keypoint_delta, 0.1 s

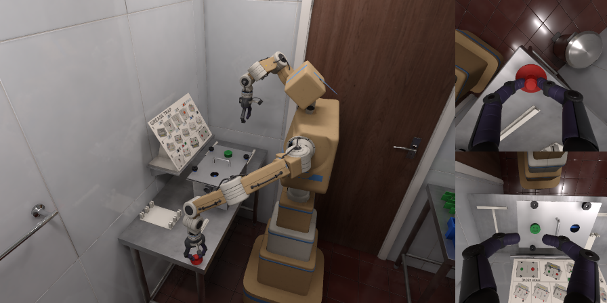R 103 742 1435, 0 100 0, -39 0 -92, 33, tips 0 -25 130, 0 24 130. L -141 1142 848, 0 100 0, -92 0 -38, 15, tips 0 16 145, 0 -16 146. Base. Camera 1173, 0 55 84, 100 0 0

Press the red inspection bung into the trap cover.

R500500500498500496502500504i500500500 L500497500514499507487499495t500480490i500530484 B500500500
